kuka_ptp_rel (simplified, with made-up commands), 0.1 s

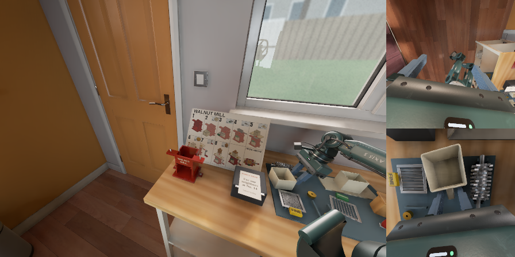R joints 124 104 -128 83 -78 81 -82, 316 -584 47, 15 29 -94, 88 -47 0, 33. L joints 22 131 0 92 132 -110 32, 268 469 427, 0 0 -100, 50 -87 0, 110. Torso joints 345. Base. Head -21 29. Camera 114 -33 500, 82 -32 -48, -36 -93 0

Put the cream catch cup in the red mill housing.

R: PTP_REL {A1 -0.57, A2 -0.14, A3 -0.19, A4 -0.15, A5 0.34, A6 -0.66, A7 -0.28}
L: PTP_REL {A1 0.04, A2 -0.02, A3 -0.03, A4 0.12, A5 0.00, A6 0.06, A7 0.07}
